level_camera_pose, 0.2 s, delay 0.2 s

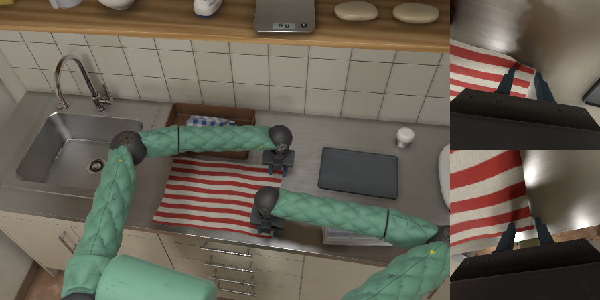R 19 1335 672, -2 100 0, 97 2 -25, 41. L 71 1335 915, -3 100 0, 98 3 -18, 41. Base. Camera 1351, -8 79 61, 100 10 0
R505834418498600500597502475041 L518834479497600500598503482041 B500500500

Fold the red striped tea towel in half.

R505836418497600501597503474021 L518836479497600501598504482019
